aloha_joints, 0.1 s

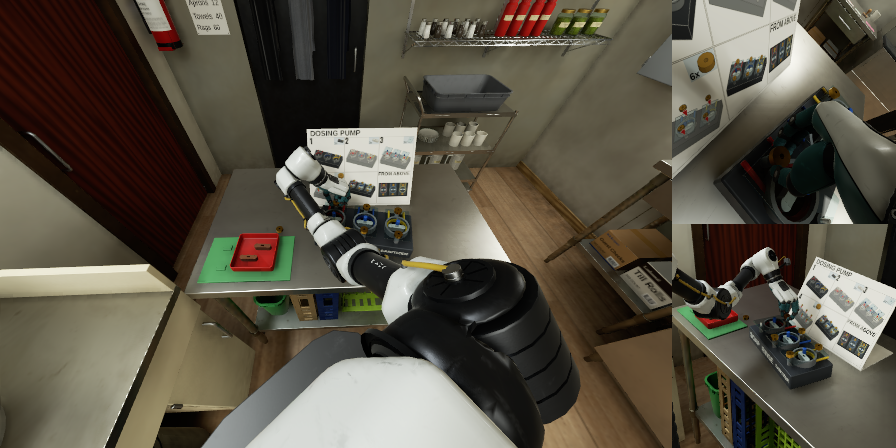R joints 40 11 58 -28 -110 103, 500 -430 105, 1 0 -100, -48 -88 0, 17, tips 13 30 124, 23 62 124, 6 62 125, -10 43 56, -22 42 51. Torso joints 444. Base. Head -40 50. Camera 51 -52 682, 49 -41 -77, -64 -77 0
[0.702, 0.193, 1.017, -0.487, -1.923, 1.803, 0.18, 0.013, 0.030, 0.124, 0.023, 0.062, 0.124, 0.006, 0.062, 0.125, -0.010, 0.043, 0.056, -0.022, 0.042, 0.051, 0.444, 0.000, 0.000, 0.000, -0.698, 0.872]

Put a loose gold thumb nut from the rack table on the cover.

[0.842, 0.200, 0.779, -0.419, -1.993, 2.083, 0.02, 0.019, 0.057, 0.114, 0.021, 0.049, 0.119, 0.006, 0.052, 0.121, -0.010, 0.043, 0.056, -0.022, 0.042, 0.051, 0.444, 0.000, 0.000, 0.000, -0.697, 0.872]
